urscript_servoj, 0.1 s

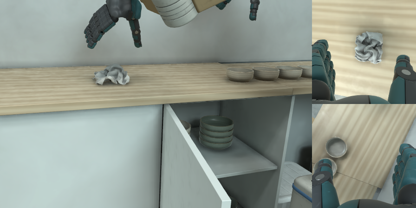R joints 75 4 49 38 -104 -1, 697 35 1171, 8 42 -90, 86 43 28, 156, tips 0 -96 181, 43 93 184, 14 93 184, -14 93 184, -43 93 184. L joints 26 55 83 43 -82 94, 628 581 1046, 47 17 -87, 10 -99 -14, 156, tips 0 97 180, 43 -94 184, 14 -94 184, -14 -94 184, -43 -94 184. Torso joints 603. Camera -563 826 1164, 90 -31 -29, -32 -95 3
servoj([1.3113, 0.0755, 0.8570, 0.6602, -1.8140, -0.0119]) # right
rq_move(0) # right
set_thumb([0.000, -0.096, 0.181]) # right
set_index([0.043, 0.093, 0.184]) # right
set_middle([0.014, 0.093, 0.184]) # right
set_ring([-0.014, 0.093, 0.184]) # right
set_little([-0.043, 0.093, 0.184]) # right
servoj([0.4577, 0.9555, 1.4471, 0.7549, -1.4344, 1.6475]) # left
rq_move(0) # left
set_thumb([0.000, 0.097, 0.180]) # left
set_index([0.043, -0.094, 0.184]) # left
set_middle([0.014, -0.094, 0.184]) # left
set_ring([-0.014, -0.094, 0.184]) # left
set_little([-0.043, -0.094, 0.184]) # left
set_torso([0.603])

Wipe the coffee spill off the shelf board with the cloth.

servoj([1.3113, 0.0753, 0.8562, 0.6589, -1.8122, -0.0126]) # right
servoj([0.4311, 1.0187, 1.5280, 0.8304, -1.4923, 1.6902]) # left
